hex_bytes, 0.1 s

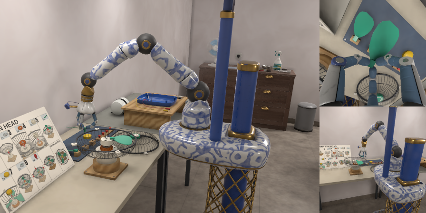R -354 568 1501, -11 99 0, 20 2 98, 16, tips 0 -16 132, 14 8 132, -13 8 132. Base. Camera 682, 1 28 96, 100 -4 0

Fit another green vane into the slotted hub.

7C875D71D81E931683FEF8008008007F37F57F4800800800800800800
